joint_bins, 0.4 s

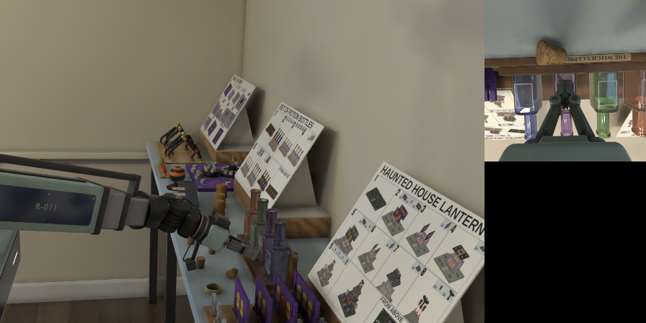R joints -39 73 46 46 -66 -37 -98, 663 331 857, 89 0 -46, 0 100 0, 0. Torso joints 633. Base. Camera 315 -989 1429, 22 94 -25, 98 -21 5

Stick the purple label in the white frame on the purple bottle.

126 127 126 126 126 127 130 0 128 128 128 128
